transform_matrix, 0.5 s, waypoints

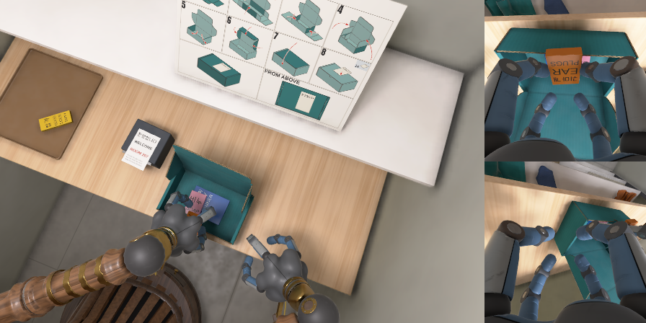R 530 -395 140, 27 49 -83, 40 73 56, 55, tips 0 -37 179, 38 0 178, 0 38 178, -37 0 179. L 553 -187 132, 40 -8 -91, -61 72 -33, 59, tips 0 43 178, 43 -2 178, 0 -35 176, -36 0 176. Base. Camera 534 -343 1134, 21 8 -97, 35 -94 0
right matrix: -0.876 0.401 0.269 0.530 0.483 0.727 0.488 -0.395 0.000 0.557 -0.830 0.140; gripper: 0.055; thumb: 0.000 -0.037 0.179; index: 0.038 0.000 0.178; middle: 0.000 0.038 0.178; ring: -0.037 0.000 0.179
left matrix: -0.687 -0.606 0.401 0.553 -0.686 0.723 -0.083 -0.187 -0.240 -0.332 -0.912 0.132; gripper: 0.059; thumb: 0.000 0.043 0.178; index: 0.043 -0.002 0.178; middle: 0.000 -0.035 0.176; ring: -0.036 0.000 0.176
base: 0.000 0.000 0.000

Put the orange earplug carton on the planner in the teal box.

right matrix: -0.876 0.400 0.270 0.531 0.483 0.727 0.489 -0.395 0.000 0.558 -0.830 0.140; gripper: 0.056; ring: -0.038 0.000 0.179
left matrix: -0.690 -0.604 0.400 0.606 -0.685 0.723 -0.090 -0.234 -0.235 -0.336 -0.912 0.094; gripper: 0.044; thumb: 0.000 0.037 0.176; index: 0.037 0.005 0.176
